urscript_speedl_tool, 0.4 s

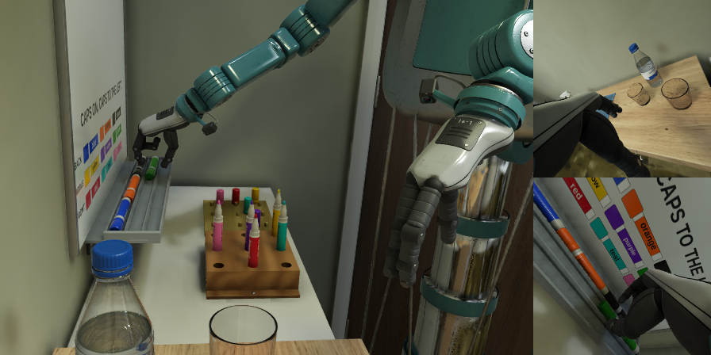R -234 313 1068, -17 94 29, -98 -14 -13, 21, tips 15 23 124, 16 72 126, 7 45 69. L 173 210 456, 0 100 0, 67 0 75, 96, tips 15 12 123, 21 -106 124, 4 -106 125. Base. Camera 466, 2 30 95, 100 -6 0

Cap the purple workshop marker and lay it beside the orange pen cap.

speedl(in_tool([0.005, -0.175, -0.073, 0.10, 0.20, 0.02]), a=5) # right
rq_move(196) # right
set_thumb([0.000, 0.000, 0.000]) # right
set_index([0.000, 0.000, 0.000]) # right
set_middle([-0.003, -0.004, 0.011]) # right
speedl(in_tool([0.000, 0.000, 0.000, 0.00, 0.00, 0.00]), a=5) # left
rq_move(0) # left
set_thumb([0.000, 0.000, 0.000]) # left
set_index([0.000, 0.000, 0.000]) # left
set_middle([0.000, 0.000, 0.000]) # left
set_base([0.000, 0.000, 0.000])
